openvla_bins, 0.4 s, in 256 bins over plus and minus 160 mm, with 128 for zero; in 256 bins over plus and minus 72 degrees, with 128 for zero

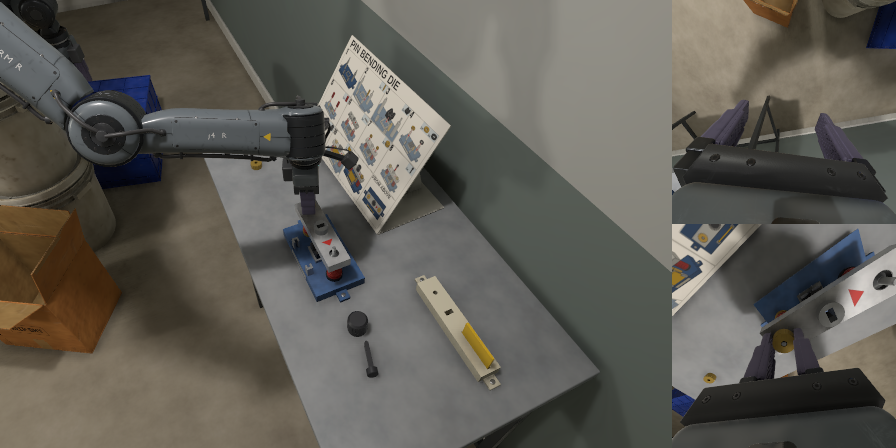R -58 -46 957, 0 65 76, 3 76 -65, 29. L -685 -363 1187, 0 65 76, -3 -76 65, 94. Base. Camera 818, -1 -65 -76

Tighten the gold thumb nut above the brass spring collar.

128 128 128 128 182 191 52 128 128 128 128 128 128 255 128 128 128
